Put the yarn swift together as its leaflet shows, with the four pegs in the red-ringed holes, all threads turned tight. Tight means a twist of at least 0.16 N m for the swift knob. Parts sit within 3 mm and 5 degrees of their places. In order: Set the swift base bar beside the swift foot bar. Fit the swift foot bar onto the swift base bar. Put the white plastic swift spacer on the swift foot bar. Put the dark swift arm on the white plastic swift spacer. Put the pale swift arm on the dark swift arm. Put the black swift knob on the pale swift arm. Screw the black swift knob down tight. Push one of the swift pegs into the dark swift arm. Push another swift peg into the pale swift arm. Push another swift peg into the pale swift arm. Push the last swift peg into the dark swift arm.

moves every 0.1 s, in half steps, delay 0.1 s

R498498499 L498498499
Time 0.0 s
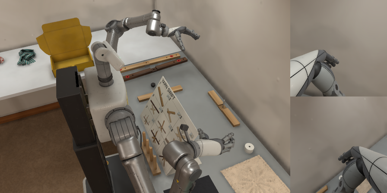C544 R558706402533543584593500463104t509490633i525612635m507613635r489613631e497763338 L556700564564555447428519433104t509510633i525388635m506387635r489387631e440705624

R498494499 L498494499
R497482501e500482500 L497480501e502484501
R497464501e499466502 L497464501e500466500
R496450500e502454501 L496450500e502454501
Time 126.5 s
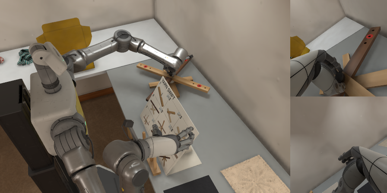C544 R513671382527543586595500470104t509490633i525612635m507613635r489613631e465727308 L530762574500600500548500412028t515471634i526427635m507427635r489456571e457691564

L496498502498552499500t500501500i500501500m500499500e469486533
L497500501498590499500t501483496i499507498m500507498r500500499
L495500501500608500500t503467488i498514495m499514494r500500497e430472563
L495500501500612500500t505459482i497519493m499519492
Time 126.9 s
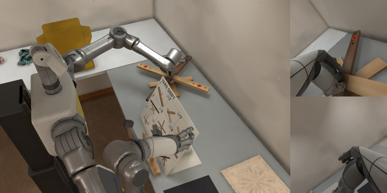C544 R513670382527542586595500470104t509490633i525612635m507613635r489613631e465726308 L530762574499600500495500400024t515470634i526430635m507429635r489456570e446687574

L495500501498612499500t505461482m499519491r500500497
L494498503497612498500t505460482i497520493m500520491r500500497e413486553
L495500504497612498500t504461482r500500497
L495500504498612499500t504462483i497519493r500499497e435478531
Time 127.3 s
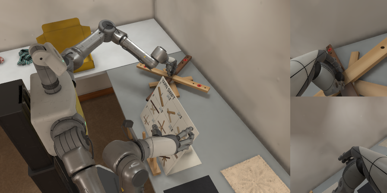C544 R513671382527542586595500470104t509490633i525612635m507613635r489613631e465727308 L530762573499600500423499436022t515469634i526431635m507429635r489456566e429683585

L495500504498610499500t504465485i497517494m499518492r500499497
L495502504497604498500t503470488i497514495m499515494r500499497e485452502
L497500505497586498500t502472490i498513496m499514495r500499497
L498500508499566497500t502474491i498513496
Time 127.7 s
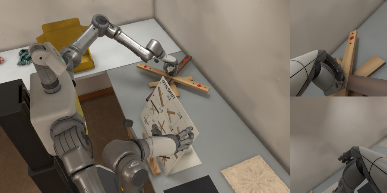C544 R513670382527542586595500470104t509490633i525612635m507613635r489613631e465727308 L529762573499600500400499506023t515469634i526431635m506429635r489455562e425674586

L499500506501554498500t502474491m500513495r500499498e517506494
L500500504500554500500t502475491i497512496r500499499e505546503
L501500503499566502500t502475491e510584503
Re502500501 L500500504499578502500t502472490e525602494
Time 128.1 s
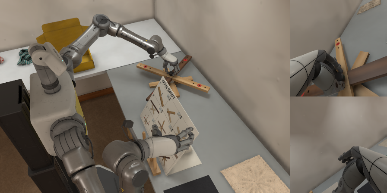C544 R513670382527542586595500470104t509490633i525612635m507613635r489613631e465727308 L530762574500600501412499547023t515469634i526431635m506429635r489454560e427681586

L498500503497588501500t502469488i498514495m500515494
L498500503497600501500t503468488i498515495
L500500500497592501500t503468488m500516494
L499500497497554501500t502469488
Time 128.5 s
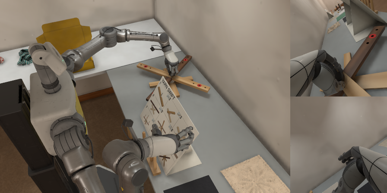C544 R513670382527543586595500470104t509490633i525612635m507613635r489613631e465726308 L530762574501600500461500592023t515468634i526430635m507429635r489453560e440695578

Lt502469488
Lt502470489
Lt502471489i497514496m499515494
Lt502471489
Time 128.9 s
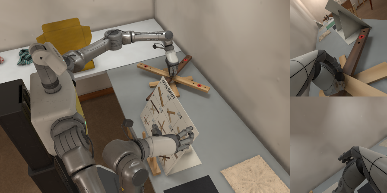C544 R513670382527543586595500470104t509490633i525612635m507613635r489613631e465727308 L530762574500600500467501595023t515469634i526431635m507429635r489453560e443696576

Lt502475491i498512496m499513495
Lt500489497i499505498m500506498
Lt500501500i500500499m501500500
Li500499500m501499500
L498498499500496500500i500499500m500499500
L497498501502462501500t500499500i500499500m500499500e463488527
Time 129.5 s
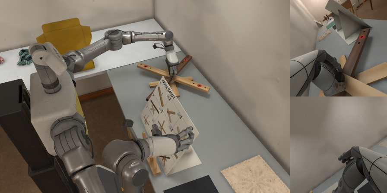C544 R513670382527543586595500470104t509490633i525612635m507613635r489613631e465727308 L530762574500600500467500594027t515472634i526429635m507427635r489453560e443696576

L496498502502418501500t500501500i500497500m500497500
L495498501501402498500t499505499i500494500m500495500r500501502e413456553
L495496501499408497500t499505500i499494500r500501505
L498496499499416497500r500501506e462438517
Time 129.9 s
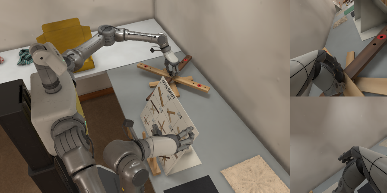C544 R513670382527542586595500470104t509490633i525612635m507613635r489613631e465727309 L530762575498600501422498563034t515474634i526424635m507423635r489454561e427687586

L499498497499426497500t500500501i499499500r500501506
L498496496500434496500i500501500r500501505e489458503
L497498498500438496500m500501500r500502504
L497498498499432497500r500501503
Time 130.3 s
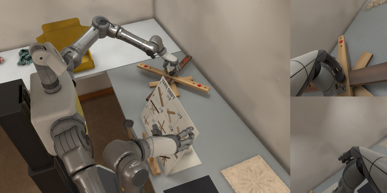C544 R513670382527543586595500470104t509490633i525612635m507613635r489613631e465727309 L530762574499600500401499514037t514476634i526422635m507422635r489456569e423678587

L496500500499418497500e504532500
L500500500501408498500
L503498499501398498500
L502496501503390499500e564524471
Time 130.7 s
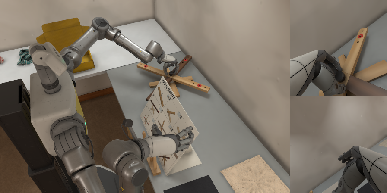C544 R513670382527543586595500470104t509490633i525612635m507613635r489613631e465727308 L529762574499600499407499462036t514476634i526423635m507423635r489457571e424683587

L500496500503388499500
L501496498502388501500e589520448
L498500499502388504500
L498498499502388504500e592524431
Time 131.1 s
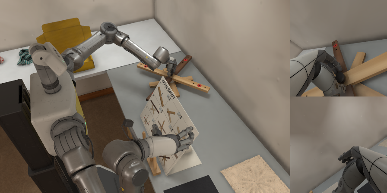C544 R513670382527543586595500470104t509490633i525612635m507613635r489613631e465726308 L530762574501600498474498403036t514476635i526423635m507423635r489456571e442689577

L498498499502388504500
L498494499502402504500
L497496498502444504500
hold
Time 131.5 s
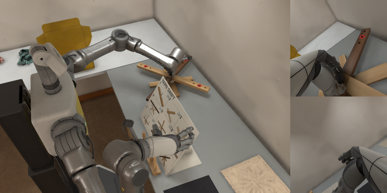C544 R513671382527543586595500470104t509490633i525612635m507613635r489613631e466726308 L531762574501600499545499411036t514476635i526423635m507423635r489456571e456693565

hold
hold
hold
hold
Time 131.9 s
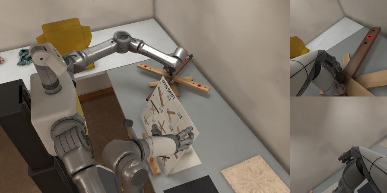C544 R513670382527543586595500470104t509490633i525612635m507613635r489613631e465726308 L530762574500600500548500412036t514476634i526423635m507423635r489456571e456693565

hold
hold
Lt501497500i500501501m500502500
Lt501494500i500504501m500505500
L499498502m500505500
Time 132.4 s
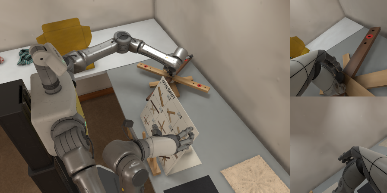C544 R513670382527543586595500470104t509490633i525612635m507613635r489613631e465726308 L530762574500600500548500412032t515473635i526424636m507425635r489456571e456693565

L499498502500508500500t501495500i500507500m500505500
L496500502498546499500t501492498i499505499m500503499e474486529
L496500502498588499500t502479493i499510497m499509496r500500497
L495500501500608500500t504466486i498515494m499515493e428472562
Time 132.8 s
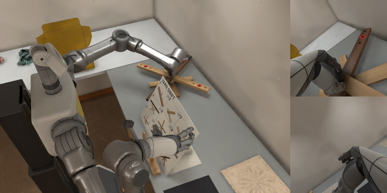C544 R513671382527542586595500470104t509490633i525612635m507613635r489613631e466726308 L531762574500600500517500401025t515470634i525430635m507428635r489456570e450691571

L495500501499610497500t505461483i498518494m499518492r500500497
L495498504498610499500t505459481i497519493m499520491r500500497
L495498504498612499500t505460481r500500497e416484552
L495500504498614499500t504462483m500519492r500500497
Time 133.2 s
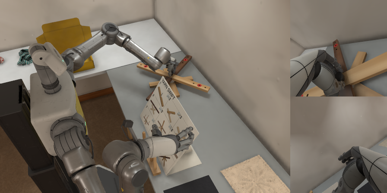C544 R513670382527542586595500470104t509490633i525612635m507613635r489613631e465727308 L530762574499600500439500421022t516468634i526431635m505429635r489456566e433686583

L495500504498610499500t503464485i497517494m501518493r500499497e431480534
L497500505498602496500t503467487i497515495m501516493r500499497
L497500505497596498500t502470489i498514496m500515494r500499497e480462507
L496500507498584499500t502473490i498512496m500514495
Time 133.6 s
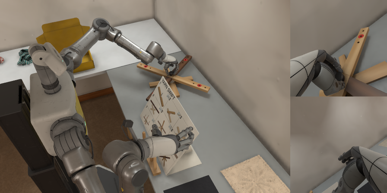C544 R513670382527542586595500470104t509490633i525612635m507613635r489613631e465727308 L530762574499600500401499485023t515468634i526430635m506429635r489455562e423680587

L498500508498568499500t501475491i498511496m500513495r500499498
L498500508498560499500t501476492i498510497m500512496
L500500504500558500500t501476492r500498499e515522495
L501500503500564500500t501473491i498512497m500513495e511574502
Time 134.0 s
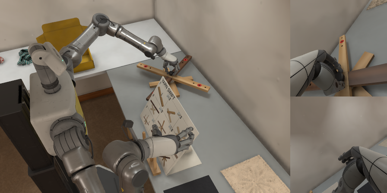C544 R513671382527542586595500470104t509490633i525612635m507613635r489613631e465727309 L530762575500600501405500532023t515469634i526430635m507429635r489454560e426677586

Re503500502 L501500503499576502500t501472490i497513496m500514494e522598494
L500500504497586501500t502471489i497512496
L499500502497596501500t501473490
L500500500497598501500t501472490
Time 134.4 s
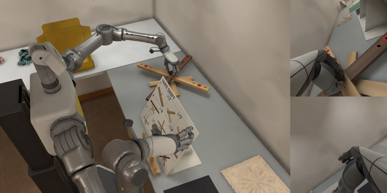C544 R513670382527543586595500470104t509490633i525612635m507613635r489613631e466727309 L530762575500600501441500581023t515469634i526430635m507429635r489453560e434693582

L499500497497566501500t501471489i498513495m499515494
L498498496499526502500t502470489i498514496
Lt502470489
Lt502469488i497514496m500516494
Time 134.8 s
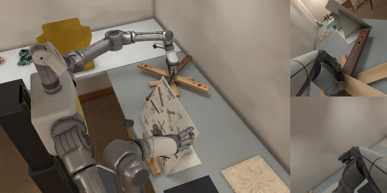C544 R513670382527543586595500470104t509490633i525612635m507613635r489613631e466727309 L530762575500600500467500595023t515469634i526431635m506429635r489453560e444696576

L499498497500500500500t500476492i498510497m500512496
Lt500479493i498509497m500511496
Lt500489497i499504499m500505498
Lt500499500i500501500m500501500
Lt500499500i500499500m500499500
Lt500499500
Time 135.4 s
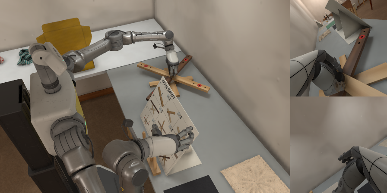C544 R513670382527543586595500470104t509490633i525612635m507613635r489613631e465727309 L530762575500600500467500595026t515471634i526430635m506428635r489453560e444696575

L498498499500474500500t500499500i500499500m500499500
L499498502502430501500t500500499i500499500m500498500e427480549
L496498502501406498500t500503499i500495500m500495500
L493496500499408497500t499505499i499494500r500502505e422454545
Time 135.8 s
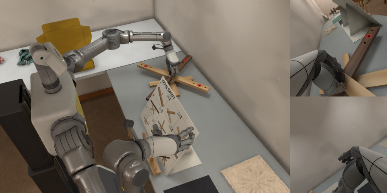C544 R513671382527543586595500470104t509490633i525612635m507613635r489613631e465727309 L531762575499600501439498579029t515472634i526428635m506426635r489453560e432692583

L496496500499414497500t499504500i499495500e448442525
L498498499499422497500t500501500i500498500r500501506
L499498497499432497500r500501506e481454505
L497500498499436497500r500501505
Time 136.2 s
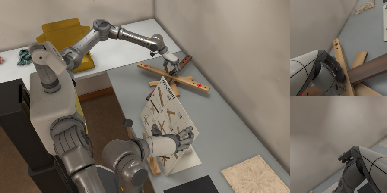C544 R513670382527542586595500470104t509490633i525612635m507613635r489613631e465727309 L530762575498600500404498530037t514476634i526422635m506423635r489455566e424681587

L497498498499434497500m501500500r500501504
L497498498501424498500r500501502
L498498499502414497500e511528497
L500500500502402497500
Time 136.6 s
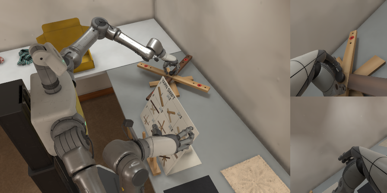C544 R513670382527543586595500470104t509490633i525612635m507613635r489613631e466727309 L530762575498600499403498477037t514476634i526422635m507423635r489457571e423684588

L502498501501394498500
L502500501502390501500e574524462
L500498500502388501500
L500496500503388502500
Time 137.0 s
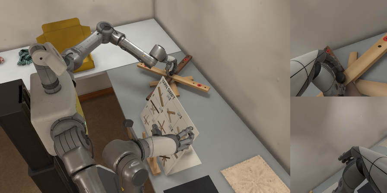C544 R513670382527543586595500470104t509490633i525612635m507613635r489613631e466727309 L531762575501600498447499415037t514476634i526422635m507423635r489457571e436689581

L498498499503388502500e593526434
L498498499502388504500
L498498499501392503500e585522423
L497498498501426503500
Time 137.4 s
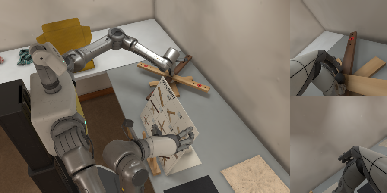C544 R513671382527543586595500470104t509490633i525612635m507613635r489613631e466727309 L531762576501600499517499401037t514476634i526422635m507423635r489457571e449693572

L497498498502468504500
hold
hold
L497498501500502500500i500501500m500501500
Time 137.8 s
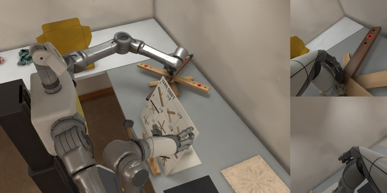C544 R513670382527543586595500470104t509490633i525612635m507613635r489613631e466727309 L531762575500600500549500413037t514476634i526422635m507423635r489457571e456695564

L497498501t500497500i500505500m500504500
Lt501494501m500505500
L496498502500508500500i499505500m500505500
L496498502500546500500i499505500m500505500
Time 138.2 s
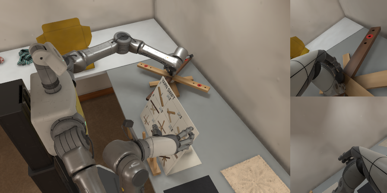C544 R513671382527543586595500470104t509490633i525612635m507613635r489613631e465727309 L531762575500600500547500412029t515472634i526427635m507427635r489457571e456694565

L496500502500588500500t501493498i499503499m499503499
L495500501498608499500t502478493i499509497m499509496r500500497e426476566
L495502501498612499500t504464485i498515494m499515493
L495500501498612499500t505459481i498519493m499518491r500500497
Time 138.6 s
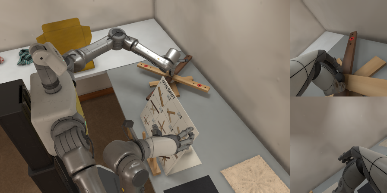C544 R513670382527542586595500470104t509490633i525612635m507613635r489613631e466727309 L531762575499600500486500401024t515470634i525430635m506429635r489457570e442690578

L494500503498612499500t505460482r500500497e416482552
L495500504498612499500t504460482i497520493m500519492r500500497
Re500500500 L495500504497612498500t504461482i497519493r500500497e434478533
L494500506497604498500t504463483i497517494m500518492r500499497
